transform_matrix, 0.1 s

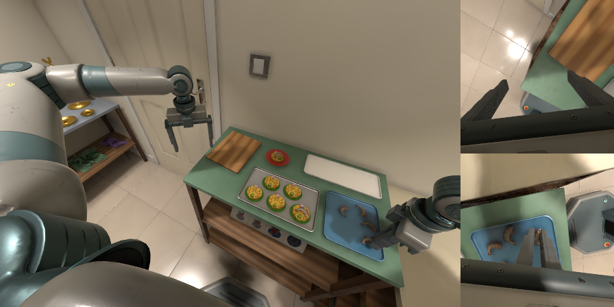R 450 -304 36, 0 0 -100, -92 40 0, 13. L 517 367 122, 0 0 -100, 57 -82 0, 128. Base. Camera 129 33 577, 64 29 -71, 41 -91 0
right matrix: -0.398 -0.918 0.003 0.450 -0.918 0.398 -0.001 -0.304 0.000 -0.003 -1.000 0.036; gripper: 0.013
left matrix: 0.819 0.574 -0.003 0.517 0.574 -0.819 -0.003 0.367 -0.004 0.000 -1.000 0.122; gripper: 0.128
base: 0.000 0.000 0.000

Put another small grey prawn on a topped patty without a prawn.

right matrix: -0.437 -0.899 -0.006 0.473 -0.899 0.437 -0.004 -0.249 0.006 0.003 -1.000 0.058; gripper: 0.012
left matrix: 0.819 0.574 -0.003 0.517 0.574 -0.819 -0.003 0.367 -0.004 0.001 -1.000 0.123
